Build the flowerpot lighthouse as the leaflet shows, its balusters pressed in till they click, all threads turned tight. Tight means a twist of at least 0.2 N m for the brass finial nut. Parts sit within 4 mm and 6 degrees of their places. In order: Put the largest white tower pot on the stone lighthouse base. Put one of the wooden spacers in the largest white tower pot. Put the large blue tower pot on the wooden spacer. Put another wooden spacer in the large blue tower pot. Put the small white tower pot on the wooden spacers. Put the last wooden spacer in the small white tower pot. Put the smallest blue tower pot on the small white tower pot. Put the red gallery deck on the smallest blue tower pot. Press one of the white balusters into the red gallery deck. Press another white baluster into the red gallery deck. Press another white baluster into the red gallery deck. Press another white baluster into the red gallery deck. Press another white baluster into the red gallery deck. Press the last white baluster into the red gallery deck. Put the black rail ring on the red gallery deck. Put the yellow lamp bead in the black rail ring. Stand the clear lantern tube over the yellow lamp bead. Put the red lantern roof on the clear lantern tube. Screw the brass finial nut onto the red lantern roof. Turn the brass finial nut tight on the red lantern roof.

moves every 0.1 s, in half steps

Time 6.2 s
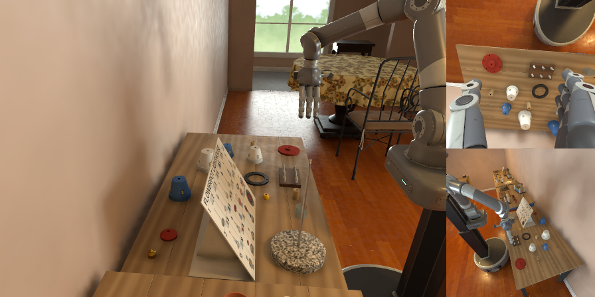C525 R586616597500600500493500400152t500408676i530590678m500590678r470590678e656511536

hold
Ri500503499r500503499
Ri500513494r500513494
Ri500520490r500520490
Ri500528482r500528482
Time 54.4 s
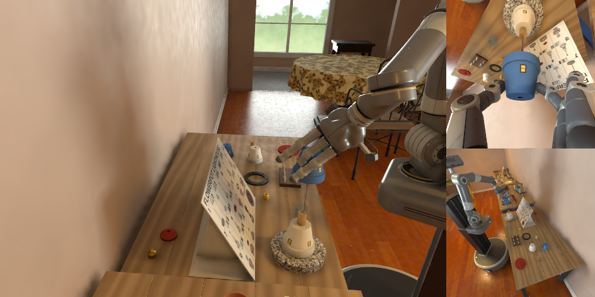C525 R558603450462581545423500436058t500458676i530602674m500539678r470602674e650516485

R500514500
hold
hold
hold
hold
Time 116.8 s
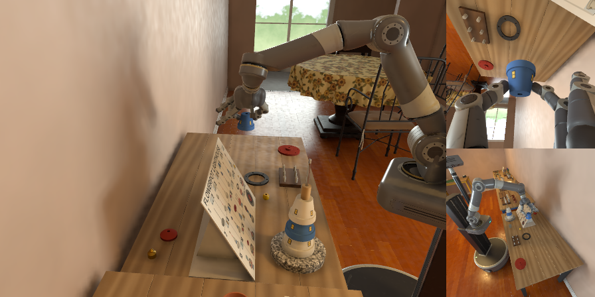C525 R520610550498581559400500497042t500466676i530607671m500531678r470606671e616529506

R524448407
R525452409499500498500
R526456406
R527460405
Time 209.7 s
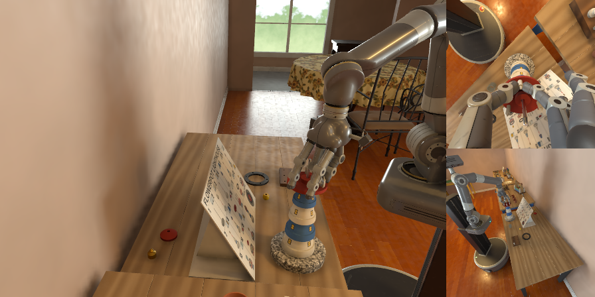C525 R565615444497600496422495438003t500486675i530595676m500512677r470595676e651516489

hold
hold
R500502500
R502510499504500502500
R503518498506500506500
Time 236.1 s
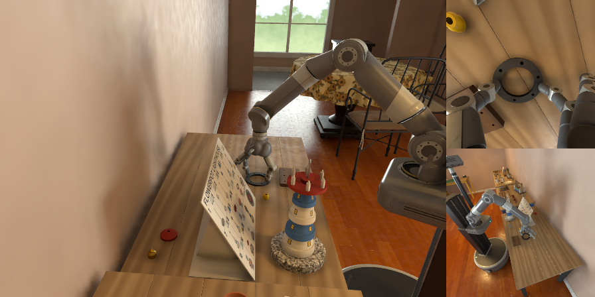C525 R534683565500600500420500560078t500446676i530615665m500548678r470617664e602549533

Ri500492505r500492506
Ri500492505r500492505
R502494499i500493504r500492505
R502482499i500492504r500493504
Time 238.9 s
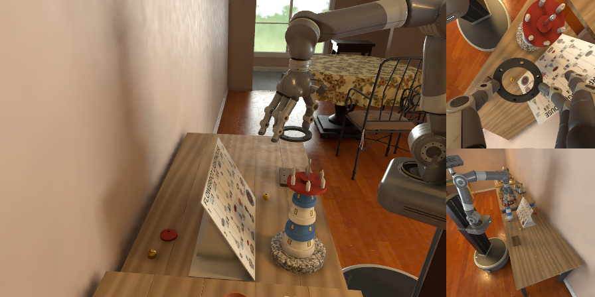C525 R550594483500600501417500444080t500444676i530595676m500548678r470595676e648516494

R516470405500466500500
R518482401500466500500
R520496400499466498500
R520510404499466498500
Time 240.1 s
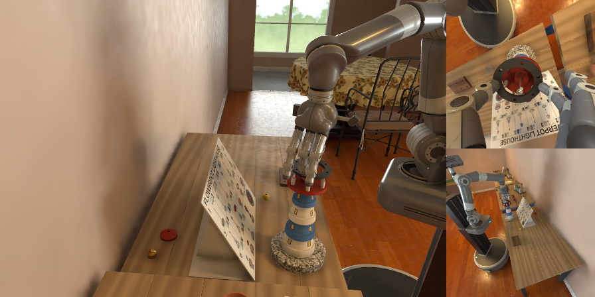C525 R557607451501600501445501416080t500444676i530595676m500548678r470595676e644517491

hold
hold
hold
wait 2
R497500499
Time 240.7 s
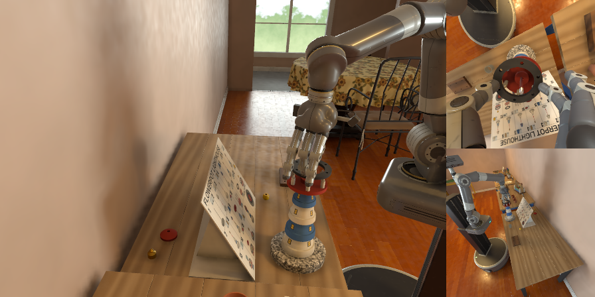C525 R557606451500600501445501416080t500444676i530595676m500548678r470595676e645517491

R494500497498500501500
R490500494
R490500494498502501500
R495502496
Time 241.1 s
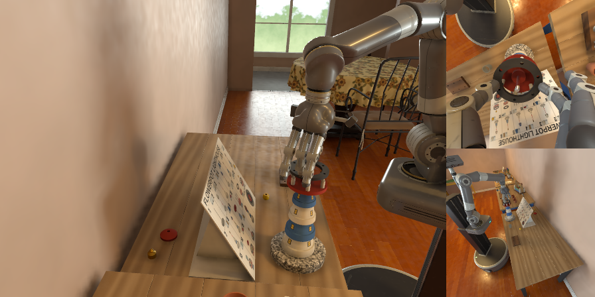C525 R555607450500600500445500417080t500444676i530595676m500548678r470595676e643517491

R499504498
R500506500
R500506500
R500508500
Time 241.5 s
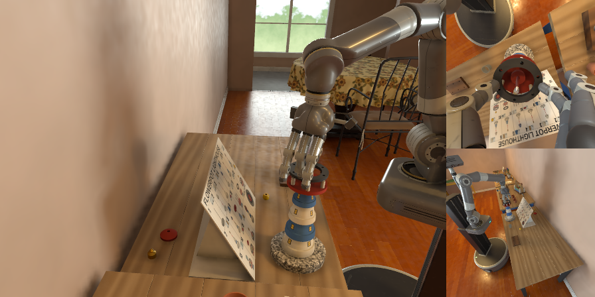C525 R555608450500600500445500417080t500444676i530595676m500548678r470595676e642517491

R500508500
R500508500
R500506500
R500504500
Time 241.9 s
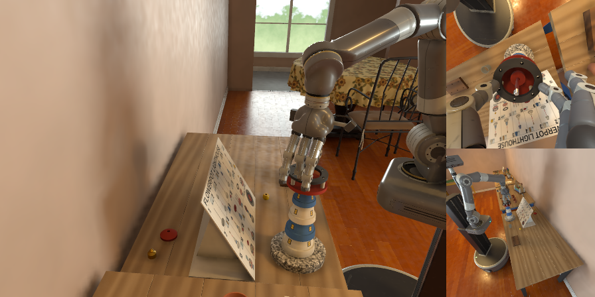C525 R555610450500600500445500417080t500444676i530595676m500548678r470595676e642518491

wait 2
Rt500513499i500499500r500499500
Rt500509499i500504498m500486498r500504498
Rt500501500i500515492m500500499r500516491
Rt500492500i500523487m500513500r500524485
Rt500490500i500521487m500516500r500521486
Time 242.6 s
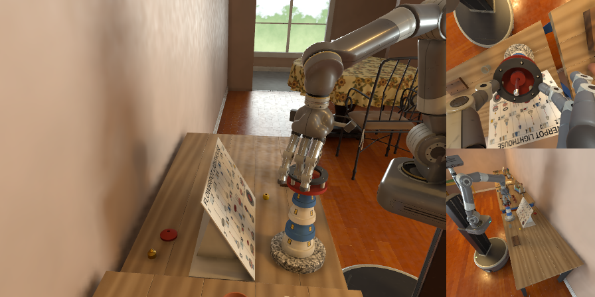C525 R555610450500600500445500417082t500444676i530608670m500549678r470608669e642518491

Rt500490500i500515489m500515500r500515488
Ri500509492m500507500r500509493
R501490502
R501478502
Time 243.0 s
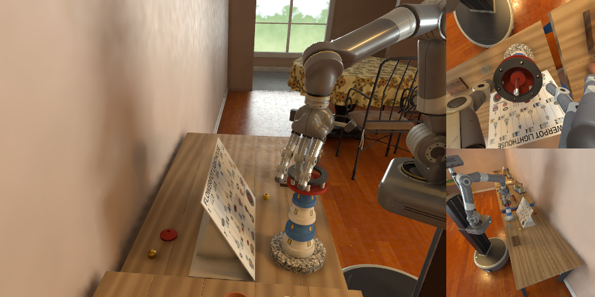C525 R555609450500600500445500417106t500434676i530623658m500564678r470624657e642517491

R500468500
R500464500
R500476500
R500490500
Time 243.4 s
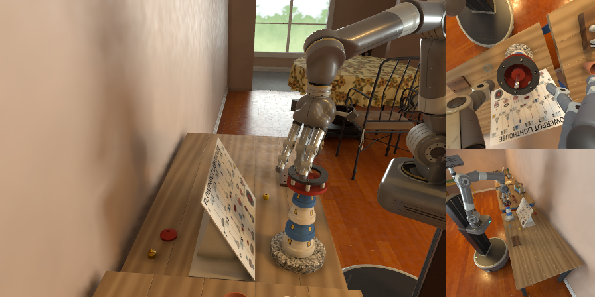C525 R555602450499600500445499417106t500434676i530624657m500564678r470625657e644517491

hold
hold
R498488508500498500500t500503500m500499500
R492476521499494498500t500512500m500491500
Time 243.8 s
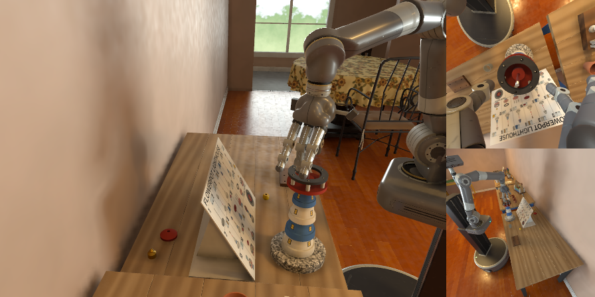C525 R555601450500600500445500416106t500434676i530624657m500564678r470625657e644517491

R484474540499490498500t500513500m500489500
R475480559499486498500t500510500m500489500
R469494574499484498500m500488500
R465508586502484499500t500503500m500488500
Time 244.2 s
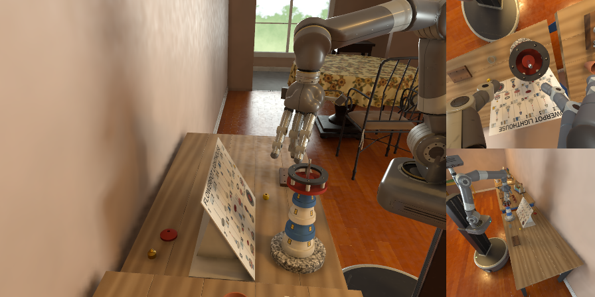C525 R550597462501600499454499411082t500446676i530624657m500551678r470625657e642517493

R465524590502486499500t500504500m500488500
R467534589500488500500t500509500m500488500
R469540588500488500500t500511500m500488500
R471546585500486500500t500512500m500494500
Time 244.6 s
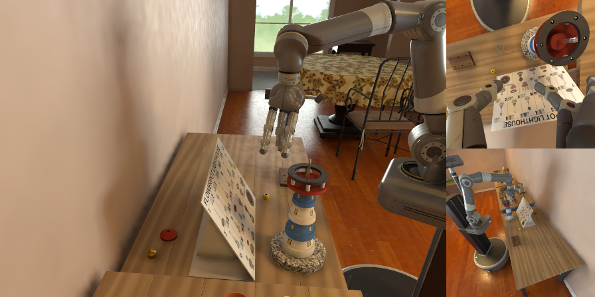C525 R542604482502600499464499407061t500453676i530624657m500537678r470625657e637519498

R473552584503482501500t500512500m500494500
R476556582503480501500t500504500m500498500
R482558576501474502500t500503499i500498502m500491498r500499501
R489564572501470502500t500504500i500501500m500498500r500500499
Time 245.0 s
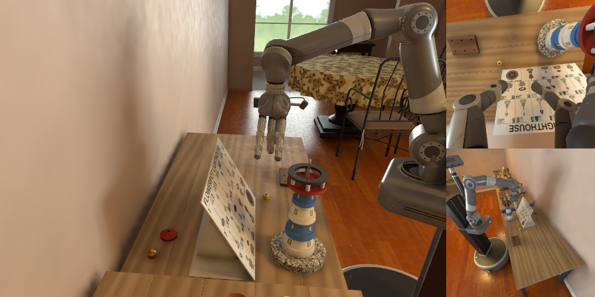C525 R536616500502600500480500402047t500461676i530624657m500531678r470625657e631522504

R497572565501468502500t500504499i500500501m500496499r500499500
R499580557501470502500t500509498i500495504m500490497r500497503
R505586551501474502500t500501500i500499500m500501500r500503497
R509590546501476502500t500505499i500499500m500495499r500503497
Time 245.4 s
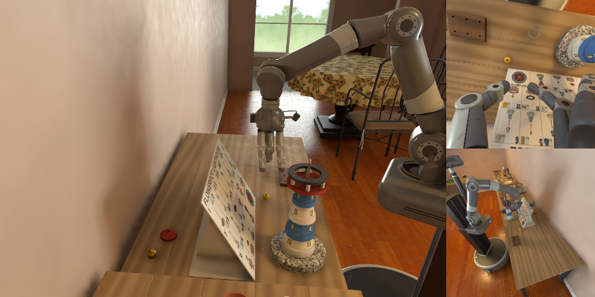C525 R536632512502600500500500400034t500467675i530620661m500524676r470620661e625525511

R510590541501480502500t500500501i500508493m500507502r500504496
R510590536501482502500
R510592533501484502500
R512588532499486503500i500502498
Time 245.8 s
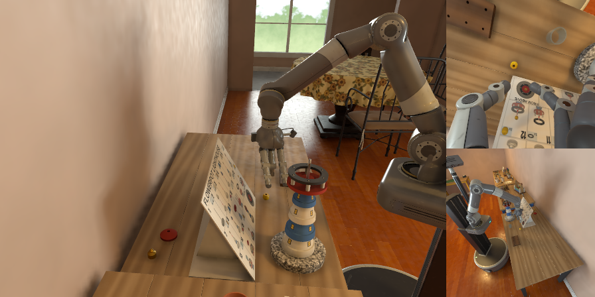C525 R538652521501600501516500401038t500467676i530624657m500529678r470624657e619530518

R511578526499488503500
R511568522501490502500
R507558517501494502500
R503548510501496502500
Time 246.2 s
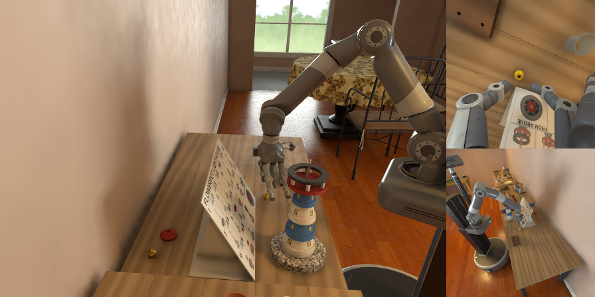C525 R540670526500600500524500403040t500467676i530625657m500530678r470625657e614535524

R503536505
R501524502
R500512500
hold
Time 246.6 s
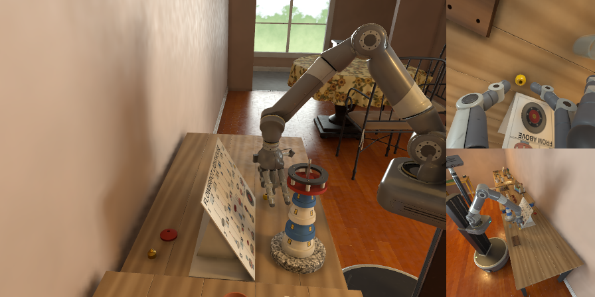C525 R540676527500600501525501403040t500467676i530625657m500530678r470625657e611538525

hold
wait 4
R500502500
R500506500
R498510501
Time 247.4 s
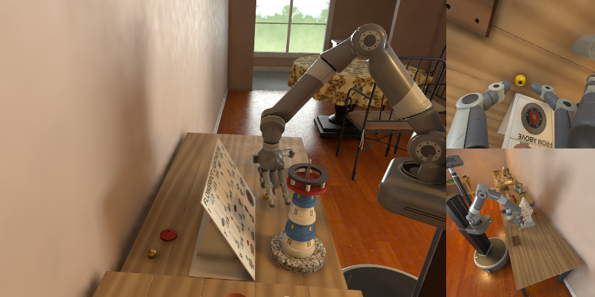C525 R540677527500600501525501403040t500467676i530625657m500530678r470625657e611538525

R498512501
R500512500
R500510500
R500510500
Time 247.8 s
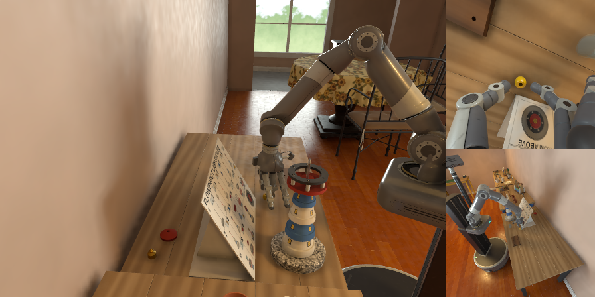C525 R540680527500600501525501403040t500467676i530625657m500530678r470625657e609539526

R500510500
R500510500
R500512500
R500512500
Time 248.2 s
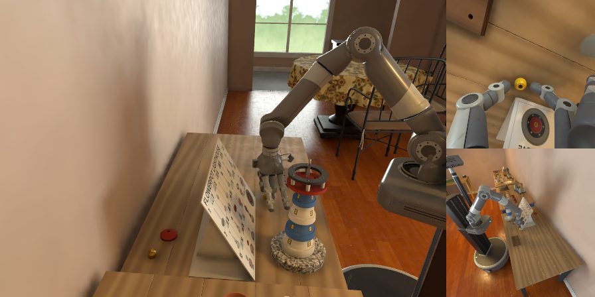C525 R540682527500600501525501403040t500467676i530625657m500530678r470625657e608541526

R500510500
R500510500
R500510500
R500508500
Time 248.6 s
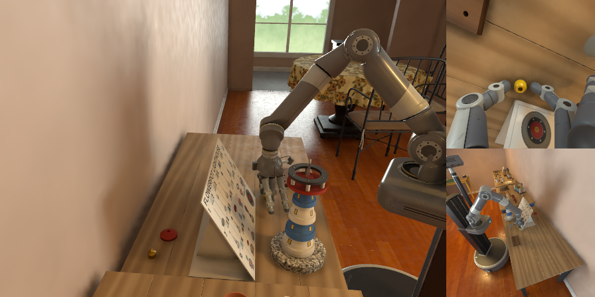C525 R540684527500600501525501403040t500467676i530625657m500530678r470625657e607542527

R500500500
hold
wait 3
Rm500501501
R501500502t500504500m500497501
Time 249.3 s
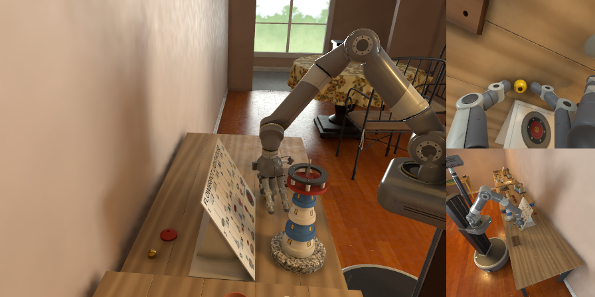C525 R540684527500600501525501403040t500467676i530625657m500530678r470625657e607542527

Rt500505500m500496500
Rt500505500m500495500
Rt500505500m500494500
Rt500505500m500495500
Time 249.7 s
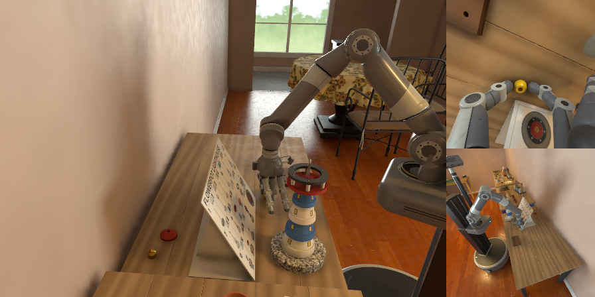C525 R540684527500600501525501403029t500473676i530625657m500525678r470625657e607542527

Rt500505500m500495500
Rt500505500m500494500
Rt500505500m500495500
Rt500501500m500499500
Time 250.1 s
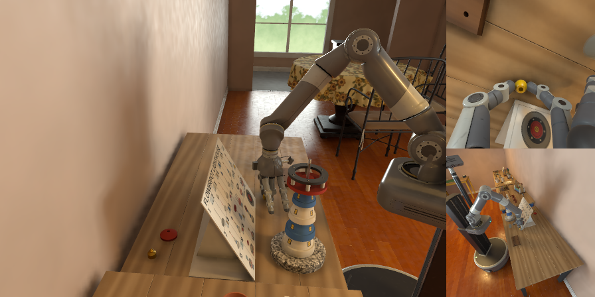C525 R540684527500600501525501403022t500477676i530625657m500522679r470625657e607542527

Rt500503499i500498502m500494498r500498502
Rt500506498i500493506m500489496r500494505
Rt500508497m500486495r500493506
Ri500493506r500492506
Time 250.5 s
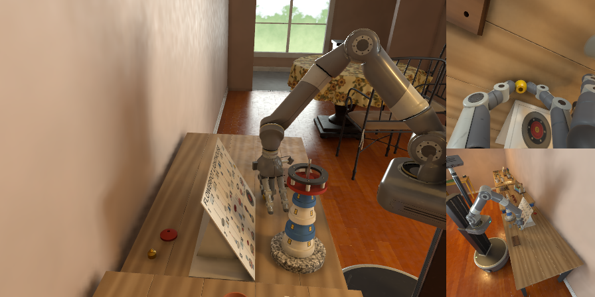C525 R540684527500600501525501403020t500477676i530619662m500520678r470619661e607542527

Rt500509497i500492506m500486495r500492506
Ri500492506r500492506
Ri500492506r500492505
Ri500492505r500492505
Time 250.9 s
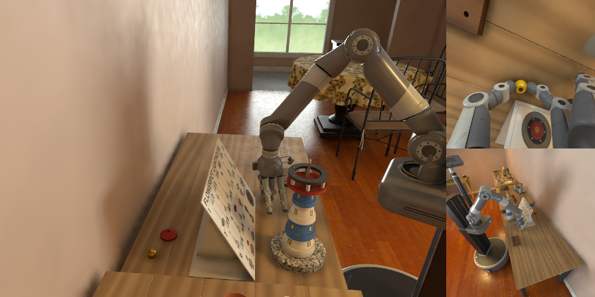C525 R540684527500600501525501403019t500478676i530611668m500520678r470609668e607542527

R500498500r500492505
R500484500i500498501r500492505
R499466498i500496502r500492505
R499448494i500495503r500492504
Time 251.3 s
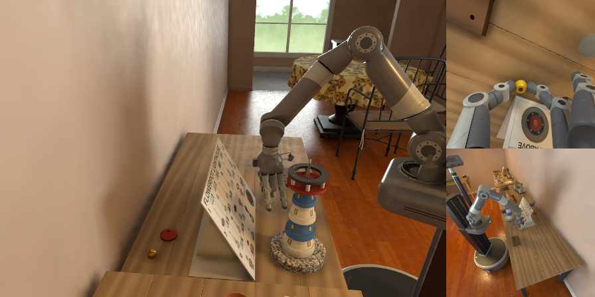C525 R540679527499600501525501403019t500478676i530604672m500520678r470600674e609540526

R499436487
R498420480500502500500
R497408476i500498501r500497501
R496402474
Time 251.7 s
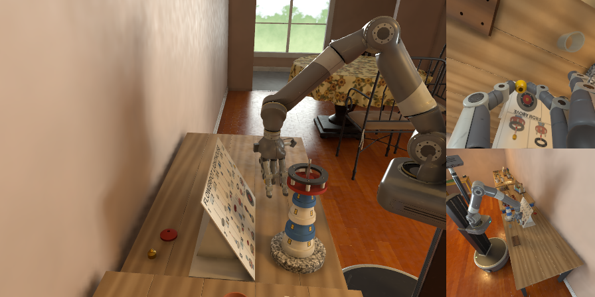C525 R540661522499600501524501403019t500478676i530600674m500520678r470595676e617532521

R495402473499502498500
R494402471
R496402470499502498500
R497402467499504498500
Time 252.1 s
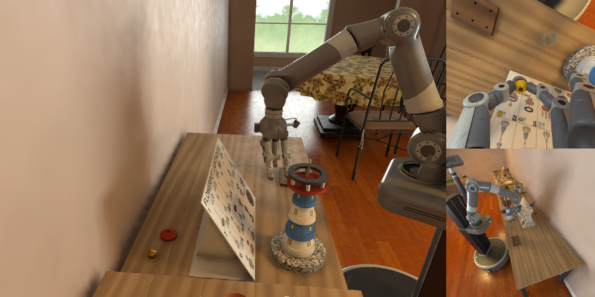C525 R539639516499600501523501403019t500478676i530600675m500520678r470594676e626525514

R499404463499504498500
R502404460500504500500
R504408456500506500500
R507412449499510498500
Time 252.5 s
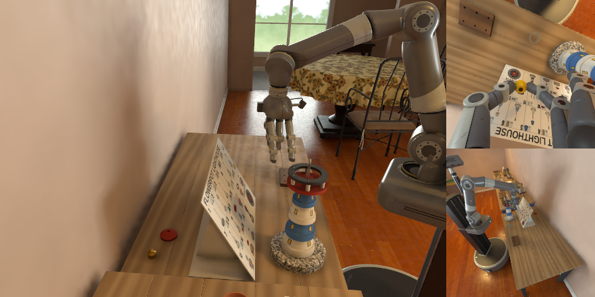C525 R540618506499600501519501402019t500478676i530600675m500520678r470594676e634521507

R510418443499510498500
R517424434499508498500
R523432426499508498500
R525440420500506500500
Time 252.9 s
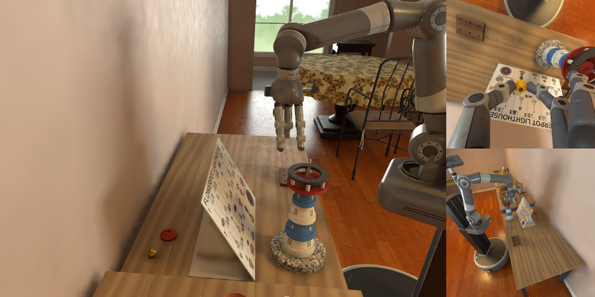C525 R544601491499600500512500401019t500478676i530600675m500520678r470594676e641518500

R527448416500504500500
R531454414
R531460412499502498500
R530468410499504498500
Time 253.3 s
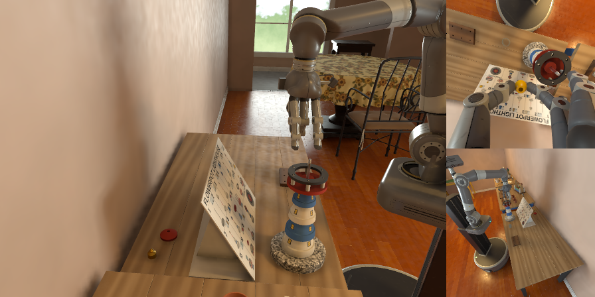C525 R551591472499600500510501400019t500478676i530600675m500520678r470594676e647517494

R530478410499504498500
R526494417499506498500
R519508430499510498500
R512522446499508498500
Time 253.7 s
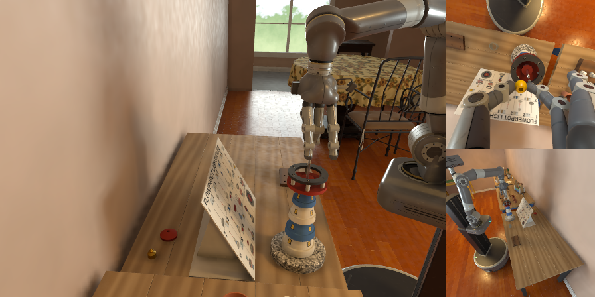C525 R556591455500600501504501400019t500478676i530600675m500520678r470594676e647516492

R506530464498506501500
R503528482498504501500
R502522496
R501512502
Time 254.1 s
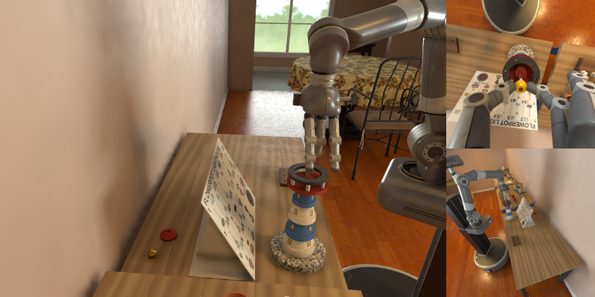C525 R557596451500600500502500400019t500478676i530600675m500520678r470594676e646517492

R501504502
hold
R500500500
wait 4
R500502500
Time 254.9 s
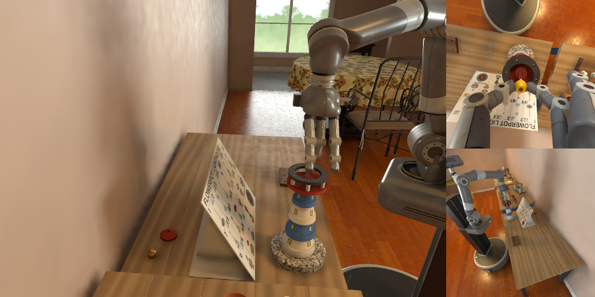C525 R557597451500600500502500400019t500478676i530600675m500520678r470594676e646517492

R500506500
R497510499498500501500
R497510499
R500508500
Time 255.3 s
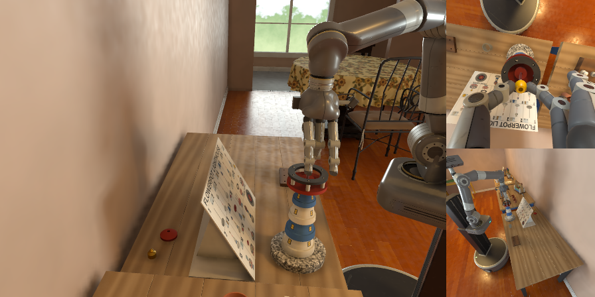C525 R556599451499600499502499400019t500478676i530600675m500520678r470594676e646517492

R500508500
R500510500
hold
hold
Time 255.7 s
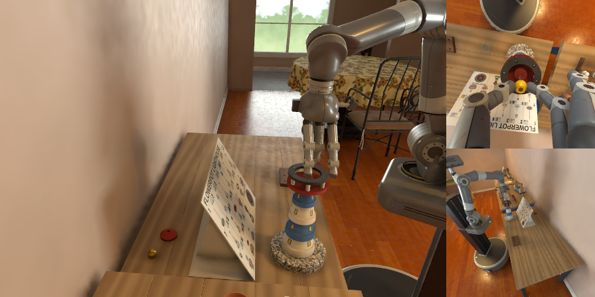C525 R556601451499600499502499400019t500478676i530600675m500520678r470594676e646517492

hold
R501516502
R501534502
R500542500
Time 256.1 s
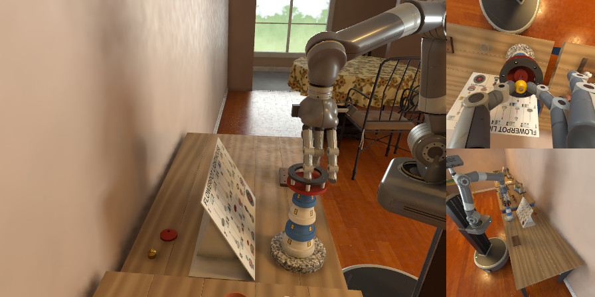C525 R556605451500600499502499400019t500478676i530600675m500520678r470594676e645517492

R500544500
R500536500
R500524500
R502510499
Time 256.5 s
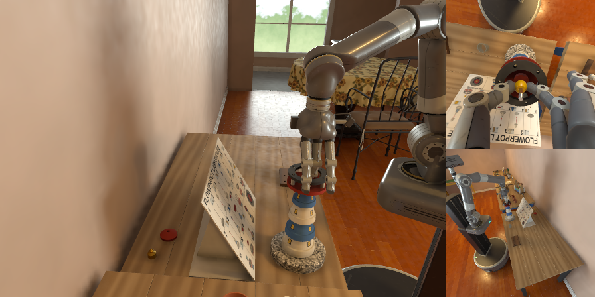C525 R556612451500600499502499400019t500478676i530600675m500520678r470594676e643517493

hold
R500500500
hold
Rt500507498i500499500m500490497
Rt500502499i500499500m500497499
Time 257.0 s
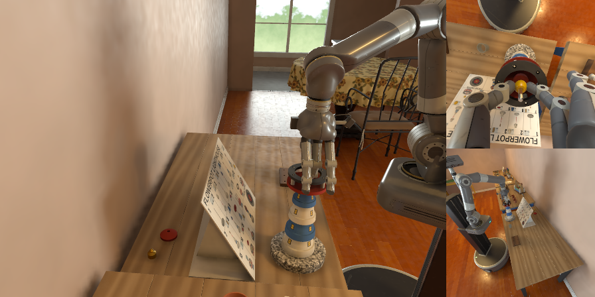C525 R556613451499600499502499400020t500478676i530599675m500520678r470594676e643517493

Rt500499500i500501500m500501500
Rt500498500i500501500m500502500
Rt500497500m500503500
Rt500497500
Rt500497500
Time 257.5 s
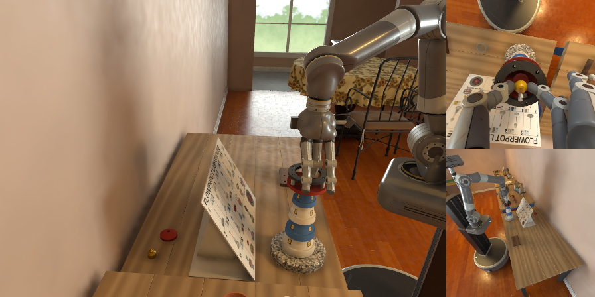C525 R556612451499600499502499400023t500476676i530600675m500522678r470594676e643517493

Rt500497500
R501498502m500503500
R501486502t500496500
R498472501t500496501m500504500
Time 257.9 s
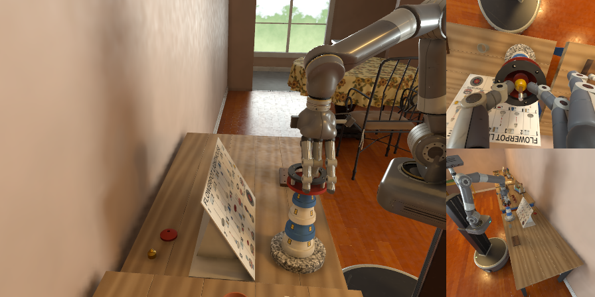C525 R556611451499600499502499400027t500474675i530600675m500524678r470594676e643517493

R492460507500508500500t500499500i500506497m500501500r500507497
R488456514501516502500i500513492r500518490
R480462521500524504500t500501500i500513492m500499500r500520489
R474470527500532504500i500515488r500519488
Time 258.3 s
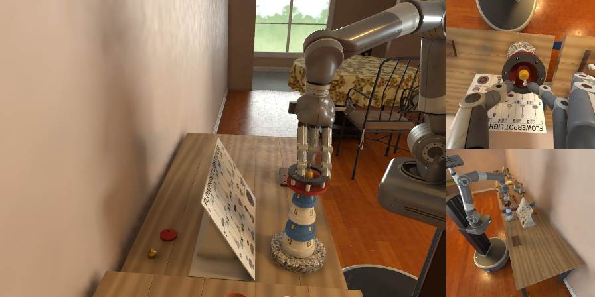C525 R554602454497600499491499400029t500473675i530609669m500525678r470609669e645517492

R470482539502534503500i500514489r500514490
R467492550502536503500r500510492
R466508564503536505500i500509493
R469522577503534505500r500503497
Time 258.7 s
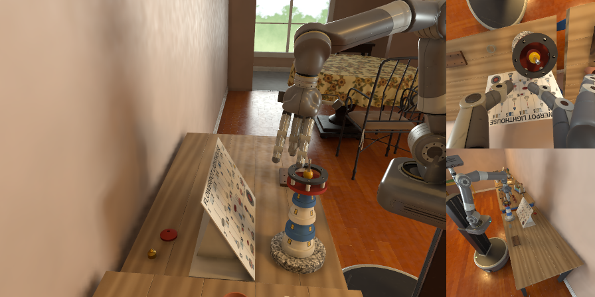C525 R546601465495600502464500407028t500473675i530622660m500525678r470623658e643517494

R475538580503534505500i500503497
R485550576503536505500r500501499
R500562570503536505500r500503497
R514570559504534507500i500504497r500504496
